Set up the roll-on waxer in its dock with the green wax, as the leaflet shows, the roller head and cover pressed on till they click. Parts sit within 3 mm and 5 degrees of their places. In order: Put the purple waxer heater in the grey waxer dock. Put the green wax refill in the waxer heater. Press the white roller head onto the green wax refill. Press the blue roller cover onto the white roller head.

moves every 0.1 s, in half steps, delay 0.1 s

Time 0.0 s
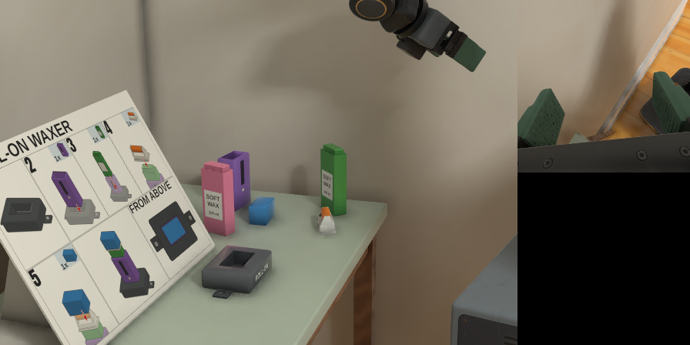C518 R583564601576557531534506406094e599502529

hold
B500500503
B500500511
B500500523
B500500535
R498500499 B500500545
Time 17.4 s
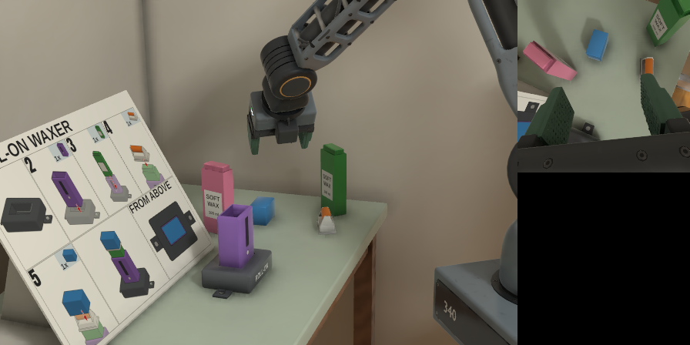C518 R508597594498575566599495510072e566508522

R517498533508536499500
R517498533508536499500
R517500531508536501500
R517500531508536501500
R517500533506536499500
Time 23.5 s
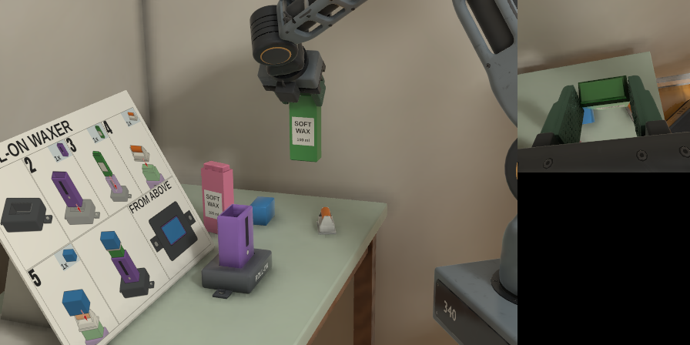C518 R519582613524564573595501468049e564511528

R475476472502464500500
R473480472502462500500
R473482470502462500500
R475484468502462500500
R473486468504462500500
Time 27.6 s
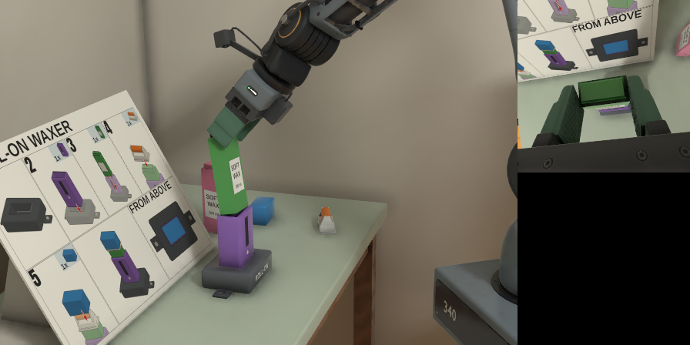C518 R487585562438577514535512593049e578503513

R509504487515500513500
R510504483515500513500
R510504483513500511500
R511506485511500509500
R512506483511498509500
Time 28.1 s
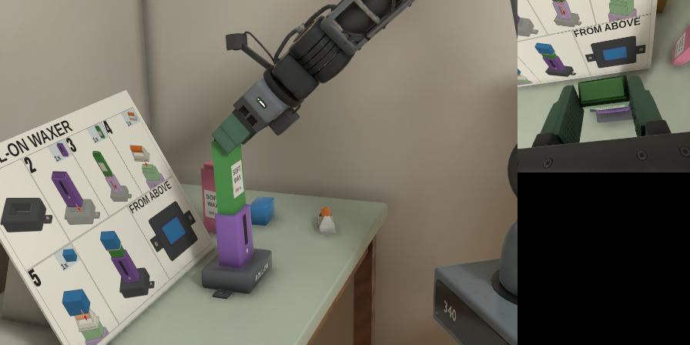C518 R489586559431569522535505594049e581502511

R509506487
R504502496502500502500
hold
R500500500
hold
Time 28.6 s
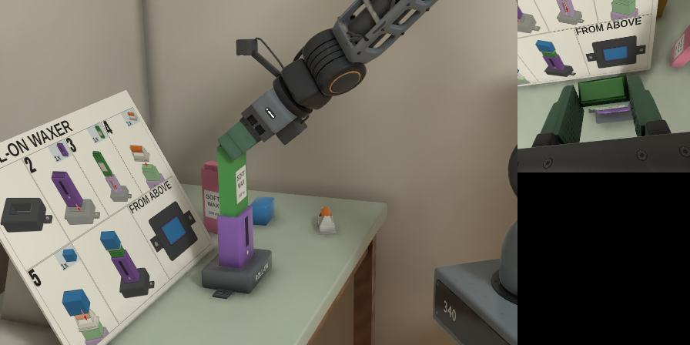C518 R490587557428565525535502594049e583502509

hold
R500512500
R500530500
R498546500
R498554500498498500500
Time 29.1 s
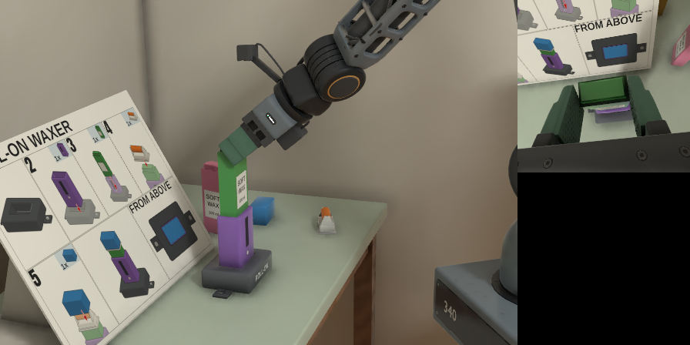C518 R491592557428565525535502594049e579503511

R500558500
R500558500500500500500
R500552500502502502500
R500542500
R500526500
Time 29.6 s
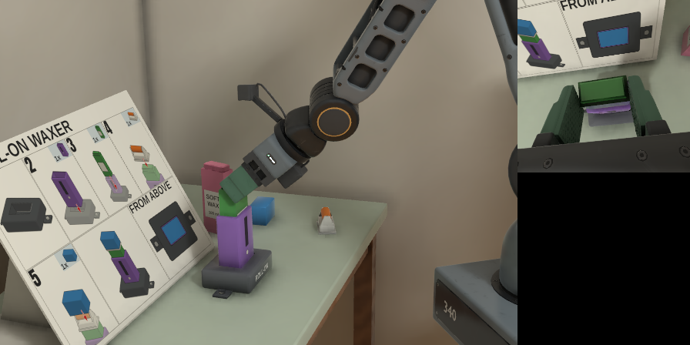C518 R491605557428565525534502594049e571506517

R498510500
hold
hold
hold
R498502500
R498500500500500498522
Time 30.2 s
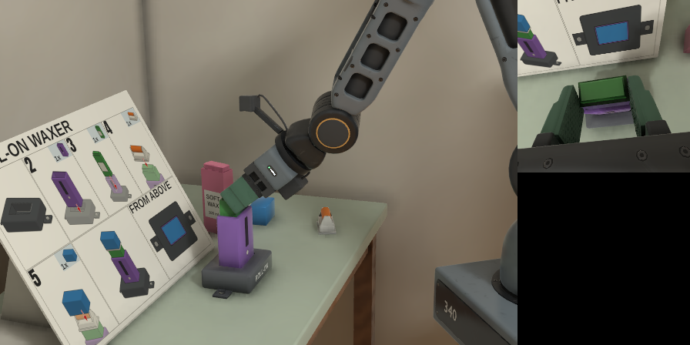C518 R491608557428564526535501594049e569507518

hold
R500500500
hold
hold
hold
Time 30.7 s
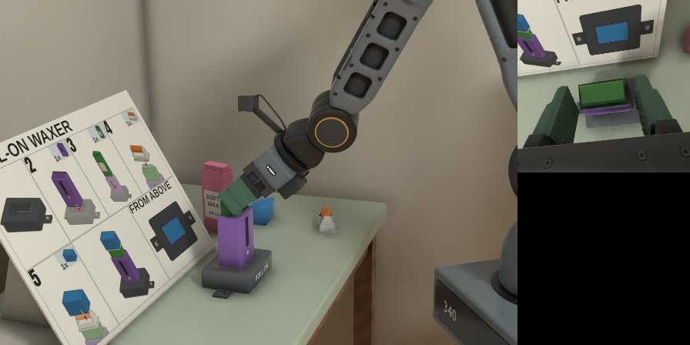C518 R490608557428565526535501594065e569506518

hold
hold
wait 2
R510476497
R520454496
R533442505
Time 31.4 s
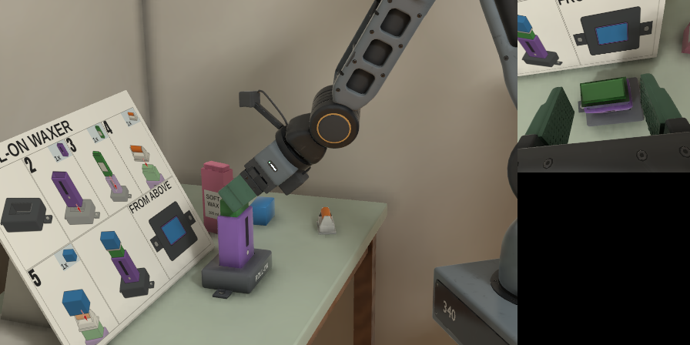C518 R492605557428565526535501594071e570506517

R540444520500498500500
R548456544502494502500
R558474563504492504500
R562496577504488502500
R562512582504484500500
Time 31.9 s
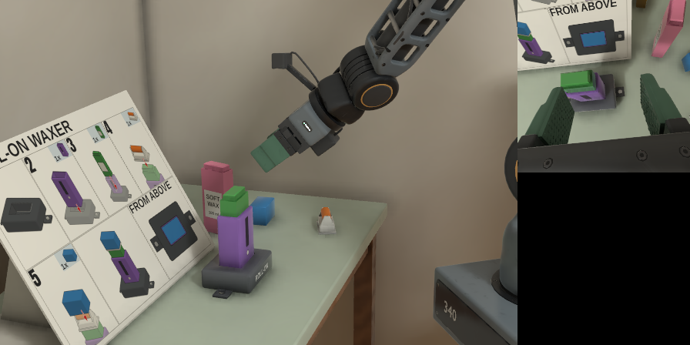C518 R506594569426563523529500596071e584502514

R560528583502482498500
R558538581500482498500
R554548579498480498500
R552554577500480498500
R547562576500482498500
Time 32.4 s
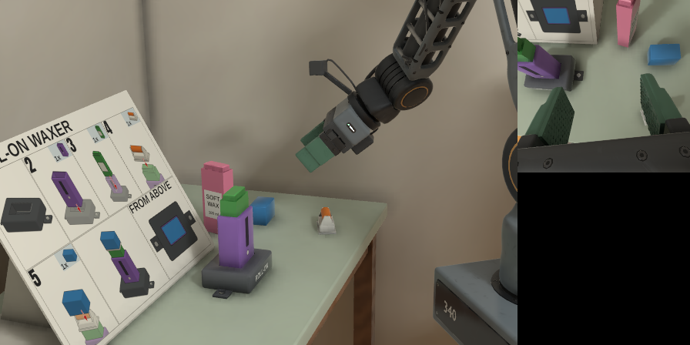C518 R521604591423563509511500599071e581509534

R543566570500484498500
R536566561500486498500
R529562551502488500500
R518554536502492500500
R508544523
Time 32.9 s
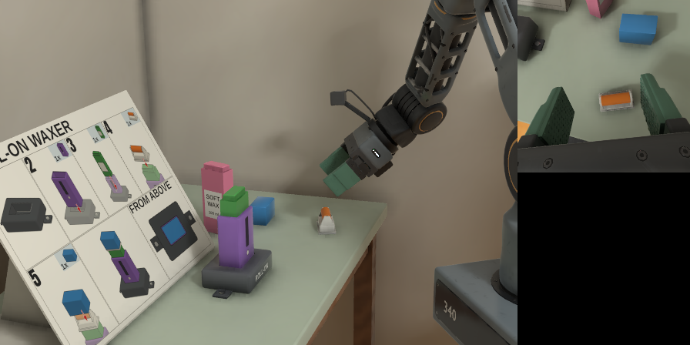C518 R529621606423564499499500600071e581522555

R501524512
R500508504500500500500
hold
hold
R492514499500502500500
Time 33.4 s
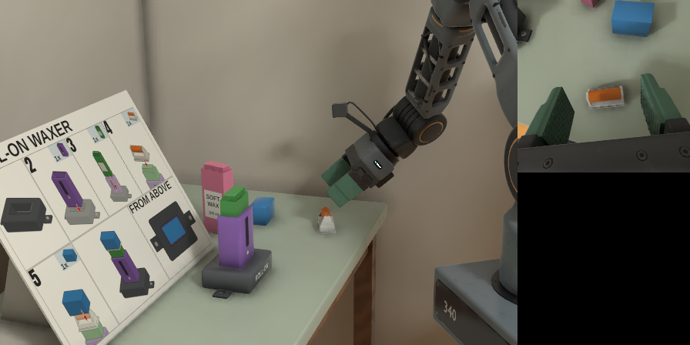C518 R529624607423564499498500600071e580525558

R484530498500504500500
R480540496500504498500
R480540498
R484534500500502500500
R488526499
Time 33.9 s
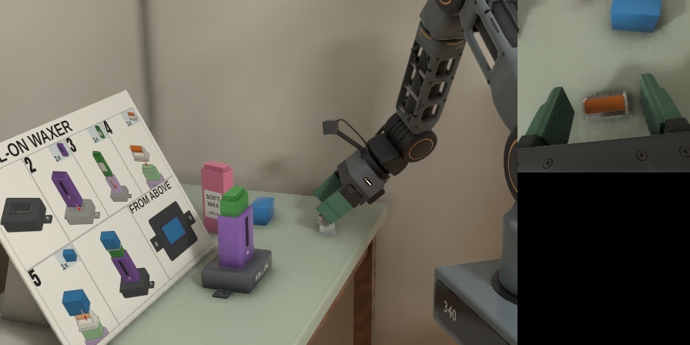C518 R525633607424565500500500600071e577529561

R494514499
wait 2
R500500500500500500460
R500500500500500500460
R500500500500500500460
hold
R500500500500500500460
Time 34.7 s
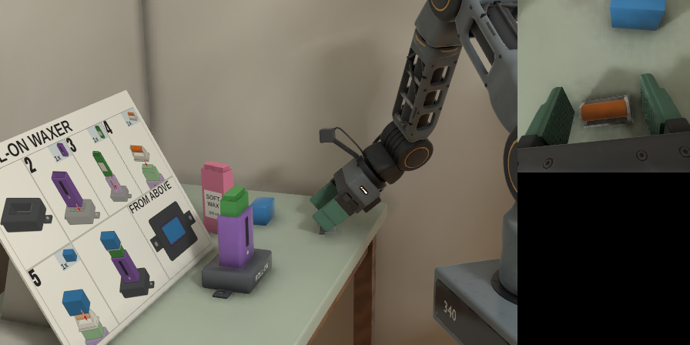C518 R524635606423564501501500600070e576531562

R500500500500500500460
R500500500500500500460
R500500500500500500490
R500500500500500500490
R500500500500500500490
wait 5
R500478498
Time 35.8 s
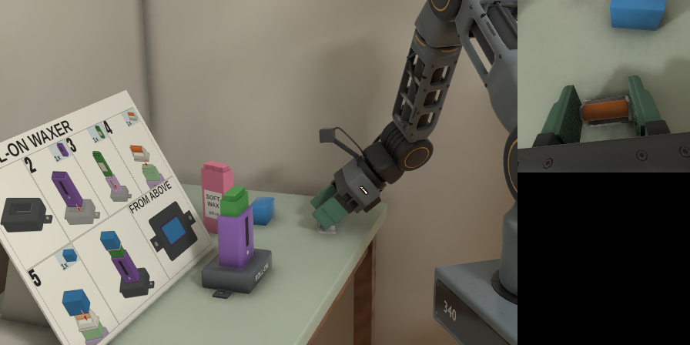C518 R524635606423564501501500600049e576531562

R497456494
R493432485500504500500
R486420475500508500500
R479410468500512500500
R474408458502512502500
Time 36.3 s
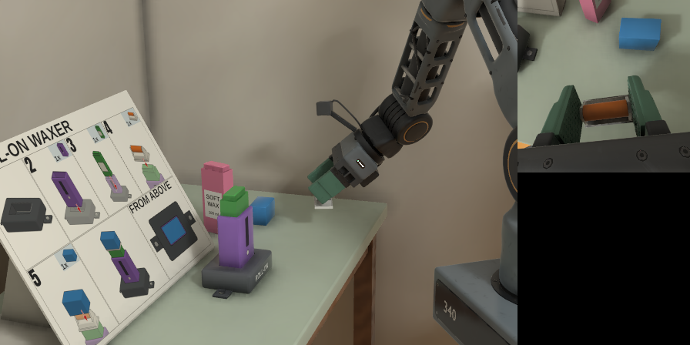C518 R521618602424564505507500600049e577518550

R471410453502514502500
R467416445502516504500
R462426437502518504500
R457436432502518504500
R454452422502516504500
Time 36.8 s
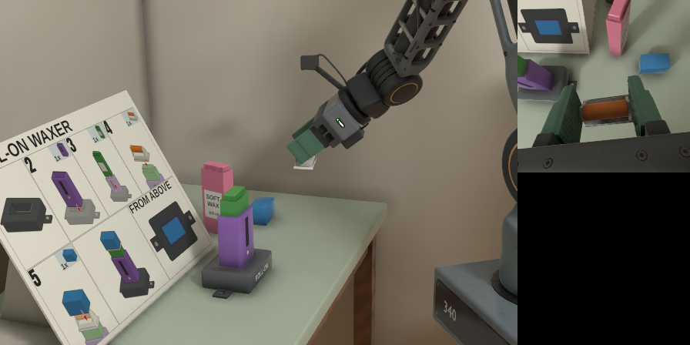C518 R514598589424563517520498598049e580507530

R450468416500514504500
R449488412498512500500
R450504414496512498500
R454512422496508496500
R461514431494506497500
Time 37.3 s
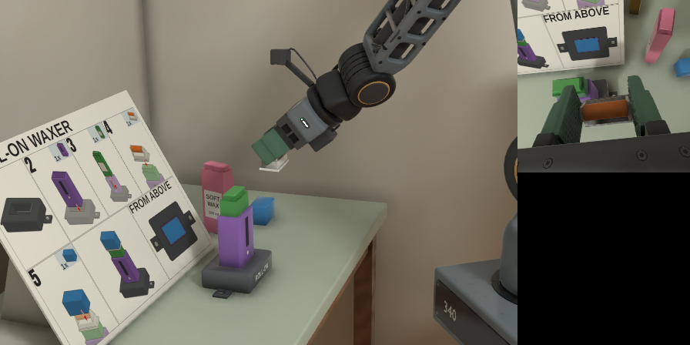C518 R501593566427563527533498594049e583502513

R469510445
R476506458498502500500
R488502477
hold
hold
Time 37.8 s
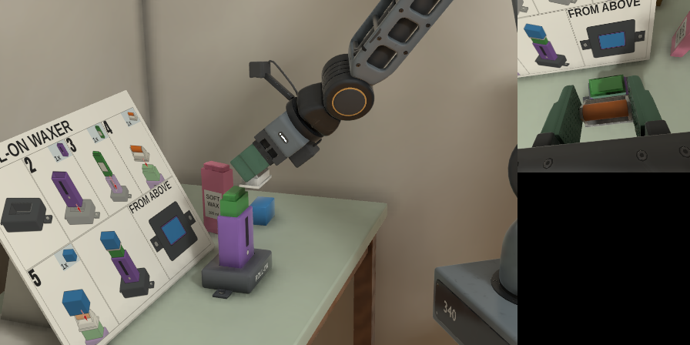C518 R495595555428564527535500594049e581502510

hold
hold
R483490508
R467484513502502500500
R463496514
R467510513
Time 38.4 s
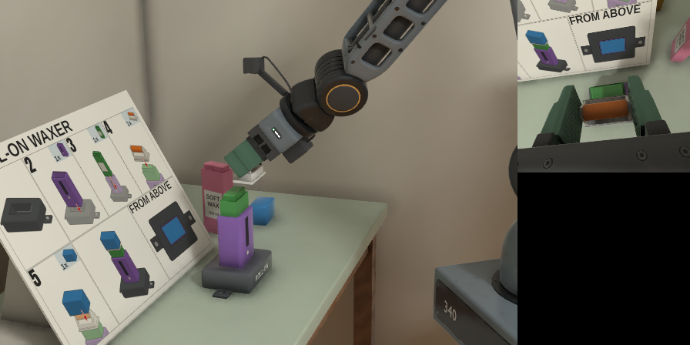C518 R490593557429564528536499593049e578503512

R477520510
R488524505
R496520500
R498514500
R500510500
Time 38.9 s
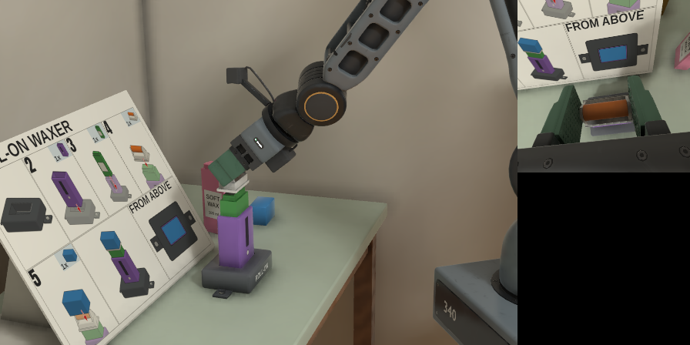C518 R486599558428564528536499593049e572505515

R500508500498500500500
hold
hold
R500510500
R500514500
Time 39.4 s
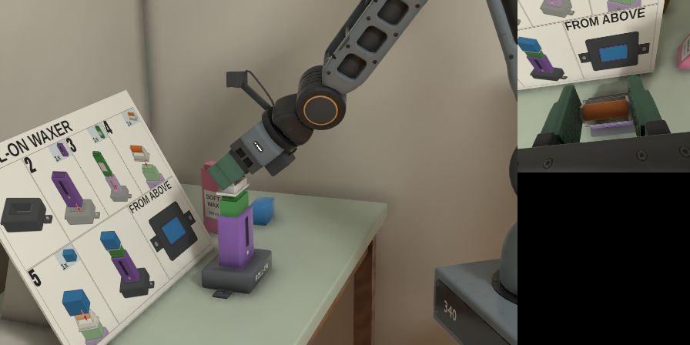C518 R486599558428564528536500593049e572505515

R500516500
R502520500
R502524500
R502526500
hold
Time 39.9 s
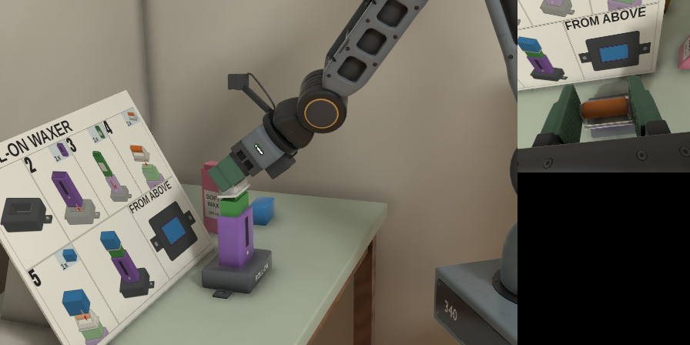C518 R486601558427563527535500594049e571505516

R502518502
hold
hold
R502522500
R502526500
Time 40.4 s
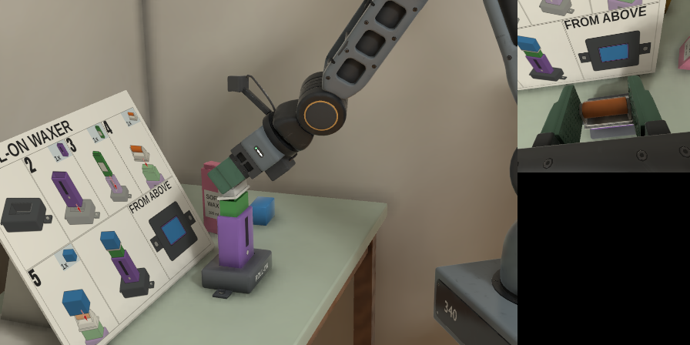C518 R486601558427563528535500594049e570506516

R500530502
R502532500
hold
hold
hold
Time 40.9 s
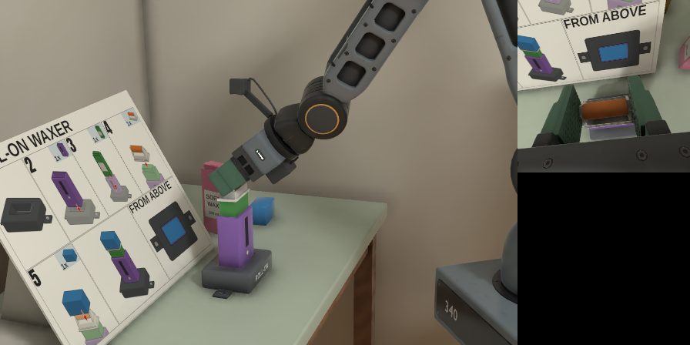C518 R486602558427562528536500593050e570506517

hold
R500520502
R500512502
R500506502
R500500500500500496522
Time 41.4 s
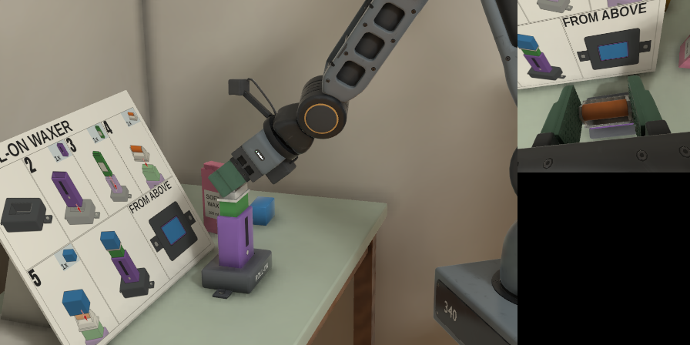C518 R486602558428563527536500593049e570506517

R500498500
hold
hold
hold
hold
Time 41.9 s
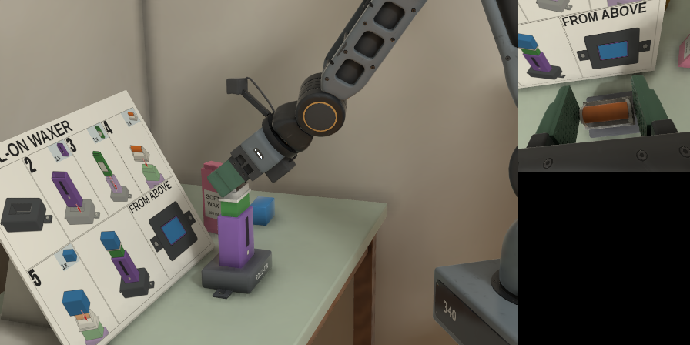C518 R486602558428564527535500593061e570506516

hold
hold
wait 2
R510476497
R518454498
R523444512
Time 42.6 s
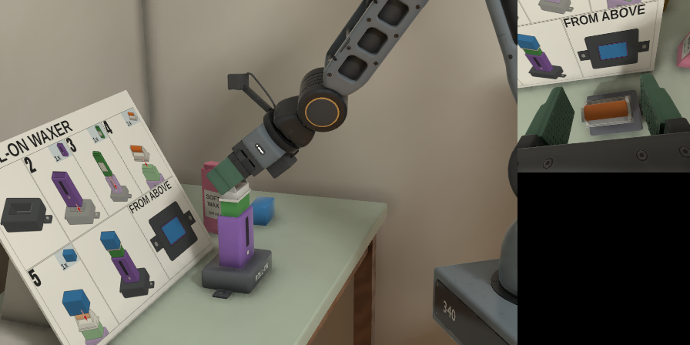C518 R488597558428564528535500594071e575504514

R523450532500500500507
R522458560502500502500
R524470582504500504500
R526490600
R526508608502498500500
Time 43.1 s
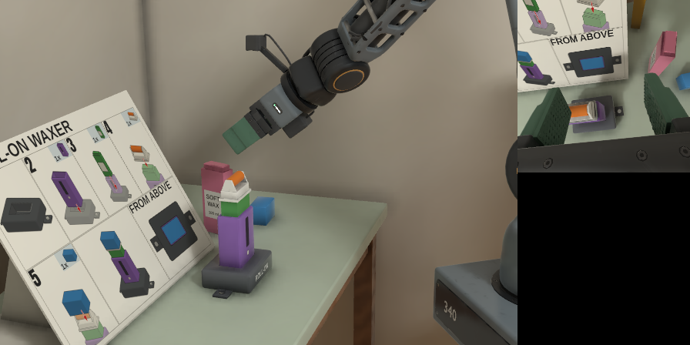C518 R494588575427562528535499594078e579503516

R524528606500496500500
R522544600500494498500
R519558595500494498500
R517568591498494498500
R514578583498496498500
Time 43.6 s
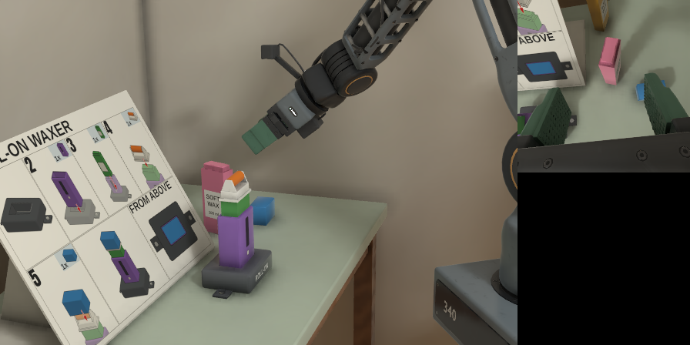C518 R499600602426563524530500595078e571512537

R511582575500496498500
R508582564500496498500
R505576554
R502564538500498500500
R496550524
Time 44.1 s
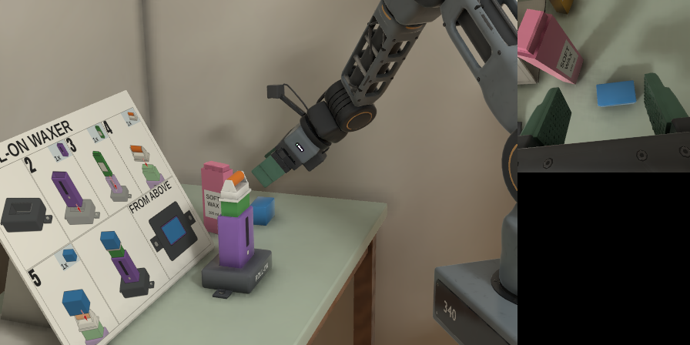C518 R501621618426564520527500596078e566527555

R497528512
hold
hold
hold
hold
hold
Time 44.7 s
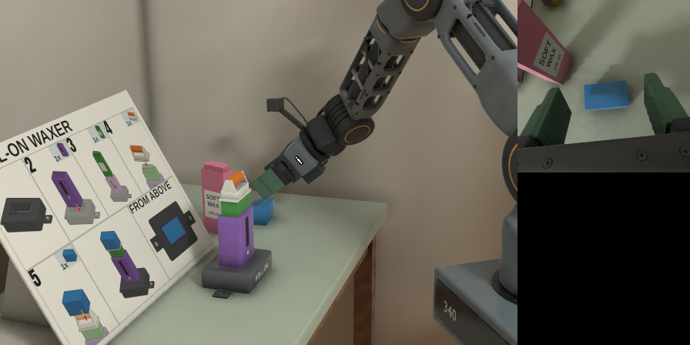C518 R501624619426564520527500596078e565530557

R492516501500502500500
R486534503500504500500
R482544504500504500500
R482544506500504500500
R484538504
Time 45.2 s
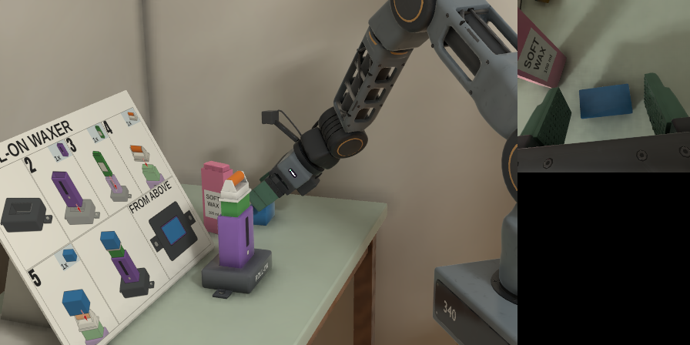C518 R498632620427564522529500596078e562536560

R488528503
R494514503
hold
hold
hold
R502500500500502500460
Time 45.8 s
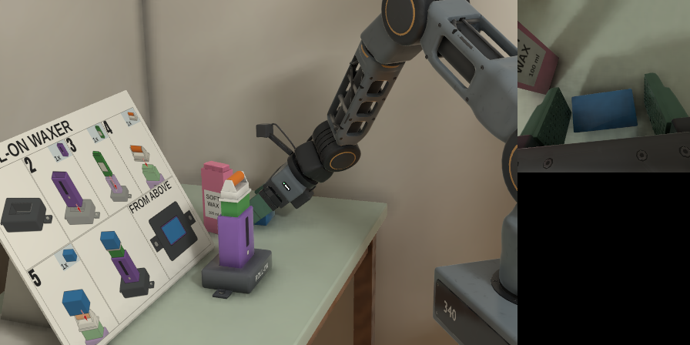C518 R496636621427564523530500595078e560539561

R500500500500502500460
R500500498500500500460
hold
hold
R500498502500500500460
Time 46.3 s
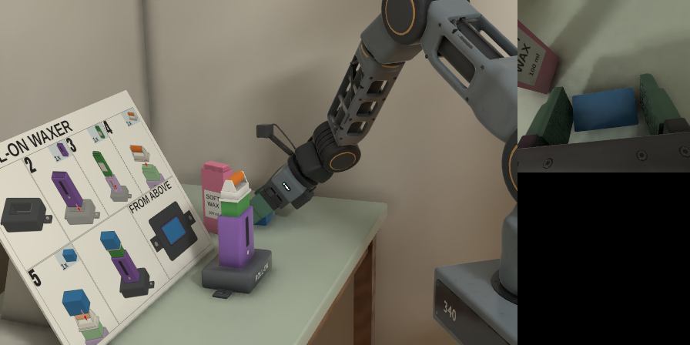C518 R496636620427564523530500595061e560539561

R500498502500500500460
R500500500500500500490
R500500500500500500490
R500500500500500500490
R500500500
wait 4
R500478498
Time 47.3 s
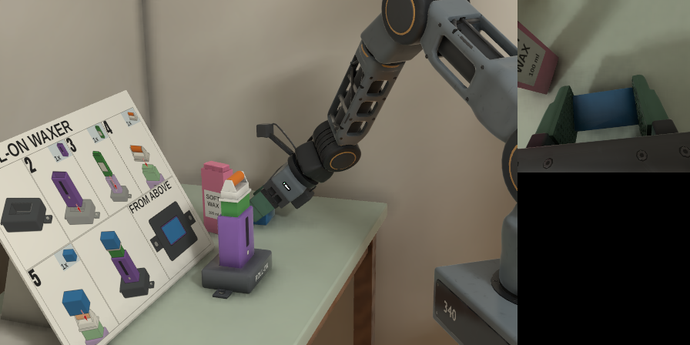C518 R496636620427564523530500595057e560539561

R503456492
R512438477
R522432458
R529428443500502500500
R532430431
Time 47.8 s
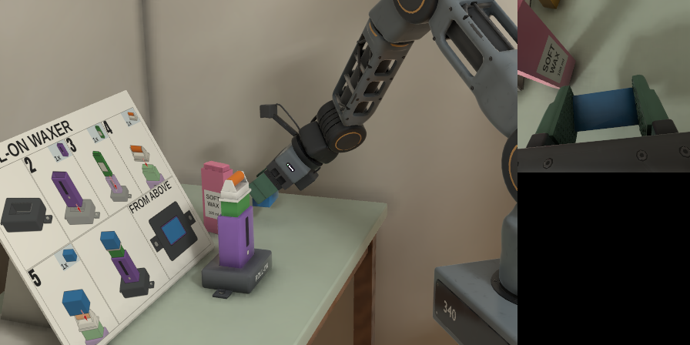C518 R499624616427564523531500595057e564529555

R533436423500502500500
R530440417500502500500
R526444413500502500500
R520448410500502498500
R511452407500502498500
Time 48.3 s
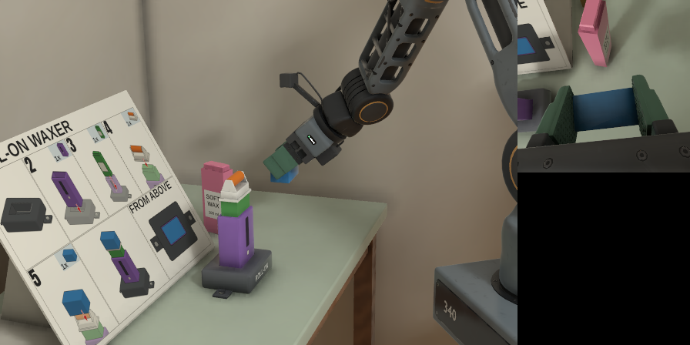C518 R508606593428564526534499594057e575508531

R501456403500502500500
R485460405
R471464408498500500500
R462470419
R462472433498500500500
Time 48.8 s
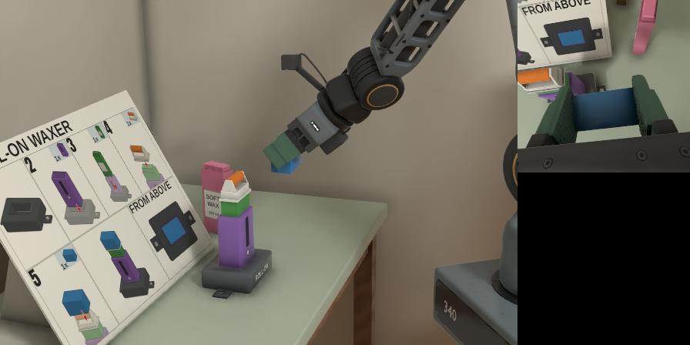C518 R506595571428564527535499594057e583502514

R467476451
R478480464
R488488481
R495496492
hold
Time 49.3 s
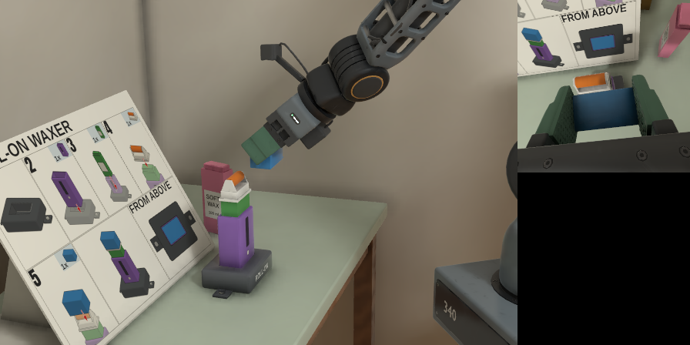C518 R499590559429565527535500594057e586501508

hold
R482490502497502506500
R464482503491502513500
R452492503487500515500
R456506502485500515500
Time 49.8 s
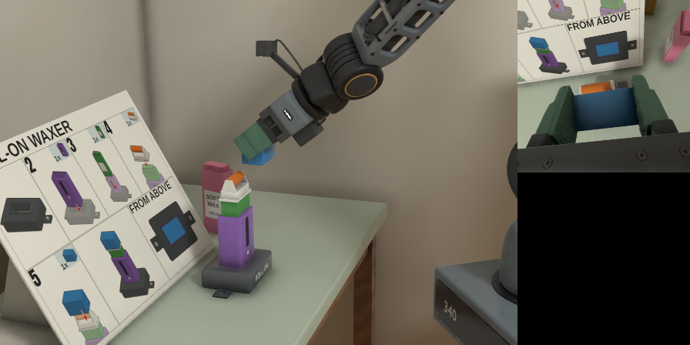C518 R494588559425561525536506593057e583502510

R468518503489500513500
R484524502493500511500
R494524501
R498518500498500502500
R499510494501500506500
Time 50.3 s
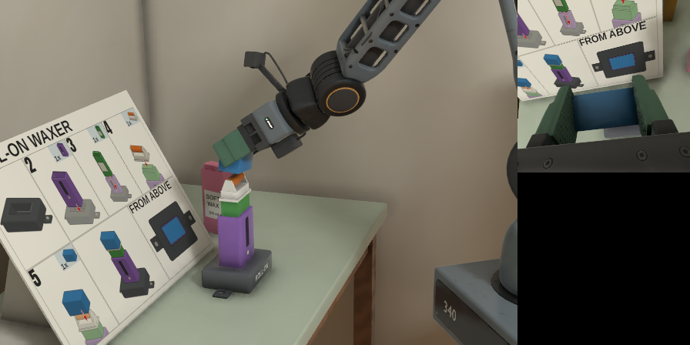C518 R488592560420556521535516592057e577504515

R501506490503500510500
R501506490511502515500
R504508496516502517500
R506508503513502511500
R507508507507502505500
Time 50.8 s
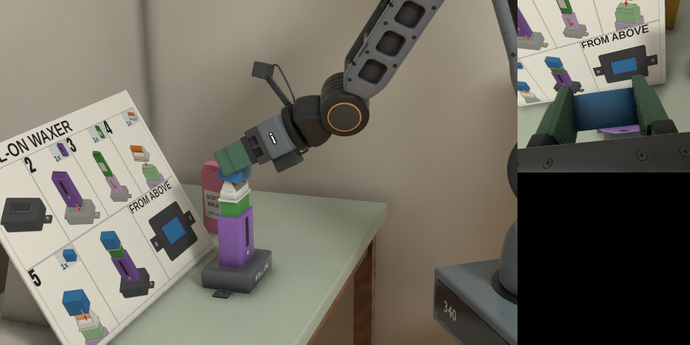C518 R488595558415546525534513593057e574505516

R505510506
R500512502
R492508503
R484502506
R486502505497498488500
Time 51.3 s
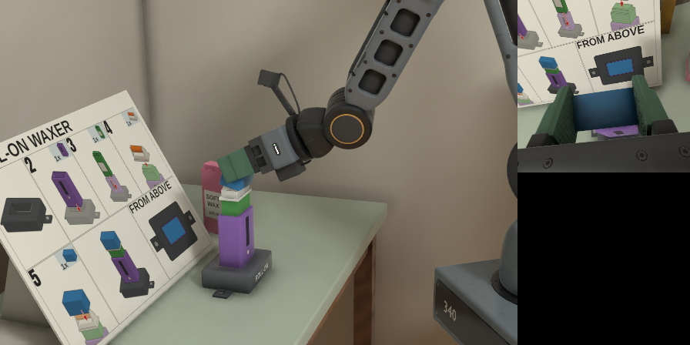C518 R488597559414544527535511593057e571506518

R490506503492498477500
R496510500496500474500
R500512498502500474500
R501510494506500477500
R501508494510500483500
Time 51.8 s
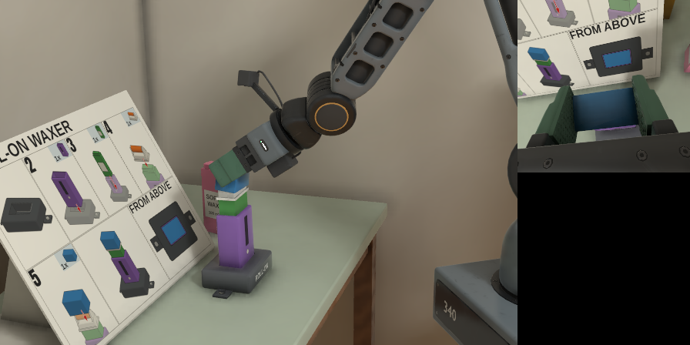C518 R487599559425561525536506593057e572505516

R501506494507500489500
R500502498
hold
hold
R500504500
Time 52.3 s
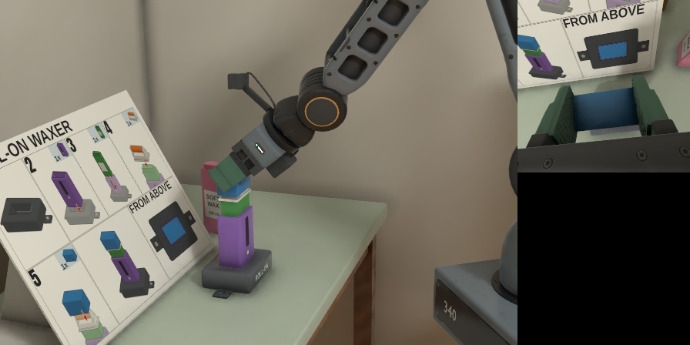C518 R487600558429564527536500593057e572505516

R500508500
R500510500
R500510500
R500514500
R500518500
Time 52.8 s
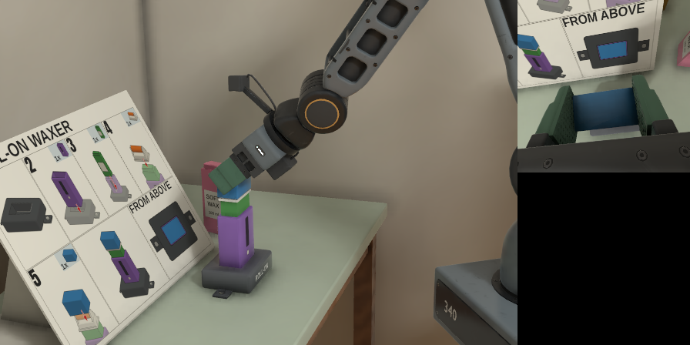C518 R487601558428564528536500593057e571505516

R500522500
R500524500
R498524500
hold
hold
R500518500
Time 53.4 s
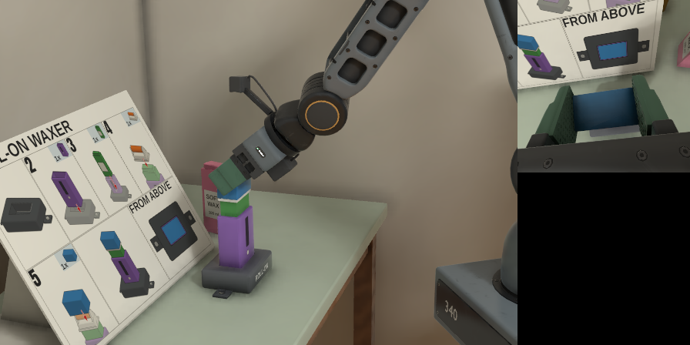C518 R487601558428563528536500593057e571505516

R500512500
R498504500
R498500500500500498522
R498498500
R500498500
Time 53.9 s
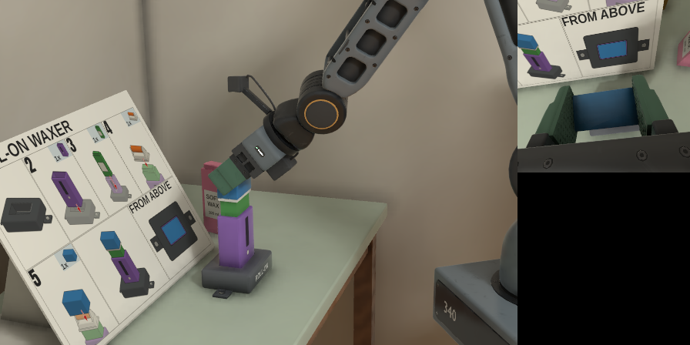C518 R487601558429565528536500593057e571505516

hold
hold
hold
hold
hold
R510476495500500500516
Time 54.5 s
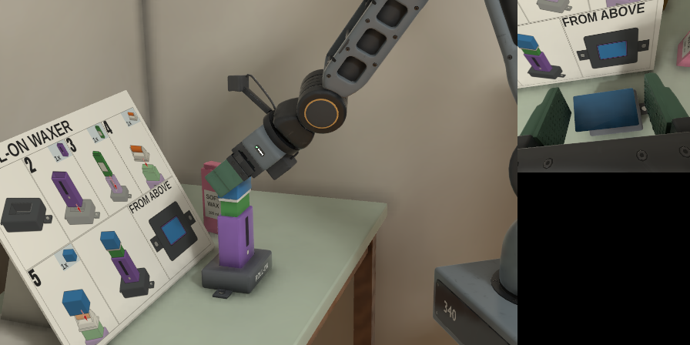C518 R487601558429564528536500593079e571505516

R519452492
R527442489
R527444489
R525450492
R525454490
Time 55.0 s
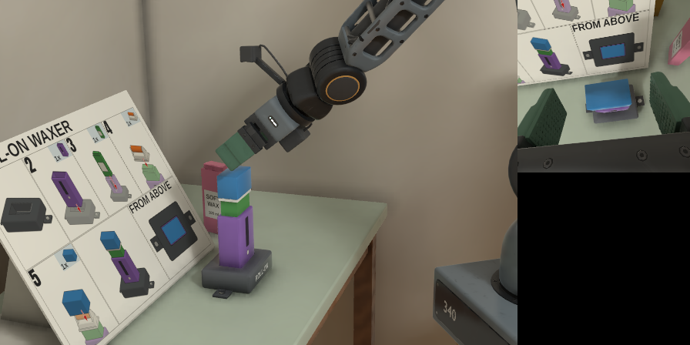C518 R493587556428564528536500593094e585501508

R523460490
R523462490
R523464492
R523462492
R521464492
